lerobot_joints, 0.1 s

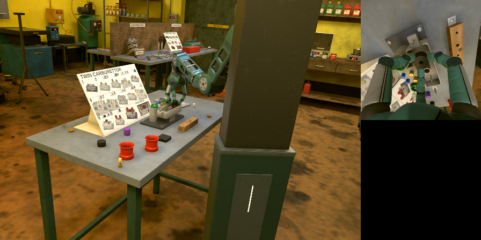R joints -28 26 85 -14 -73 -160, 538 216 110, 0 0 -100, -99 -12 0, 30, tips 0 -23 152, 21 12 152, -21 12 152. Torso joints 816. Base. Camera -929 315 545, 93 -9 -35, -7 -100 7
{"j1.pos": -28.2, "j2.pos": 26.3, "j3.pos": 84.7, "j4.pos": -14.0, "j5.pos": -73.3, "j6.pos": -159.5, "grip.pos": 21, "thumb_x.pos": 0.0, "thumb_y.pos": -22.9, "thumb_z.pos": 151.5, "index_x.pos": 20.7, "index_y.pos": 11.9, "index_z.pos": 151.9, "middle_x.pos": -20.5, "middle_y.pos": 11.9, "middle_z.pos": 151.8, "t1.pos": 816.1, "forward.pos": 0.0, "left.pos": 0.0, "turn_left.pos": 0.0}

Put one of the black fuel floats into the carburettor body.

{"j1.pos": -28.2, "j2.pos": 26.1, "j3.pos": 83.3, "j4.pos": -14.1, "j5.pos": -71.8, "j6.pos": -159.1, "grip.pos": 11, "thumb_x.pos": 0.0, "thumb_y.pos": -16.3, "thumb_z.pos": 148.7, "index_x.pos": 11.1, "index_y.pos": 6.5, "index_z.pos": 147.7, "middle_x.pos": -11.0, "middle_y.pos": 6.4, "middle_z.pos": 147.7, "t1.pos": 816.1, "forward.pos": 0.0, "left.pos": 0.0, "turn_left.pos": 0.0}
